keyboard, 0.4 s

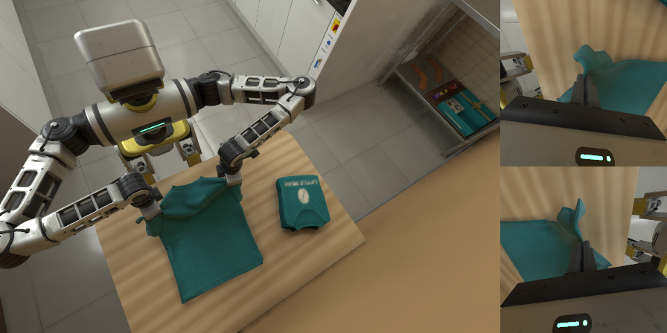R -216 816 199, 0 100 -1, -59 0 81, 3. L 30 818 316, 3 100 2, 28 1 -96, 3. Base. Camera 1768, 11 91 41, 99 -12 0

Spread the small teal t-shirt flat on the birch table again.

R> d21 w11 q1 z2 L> d19 f12 w14 i2 e1 l4
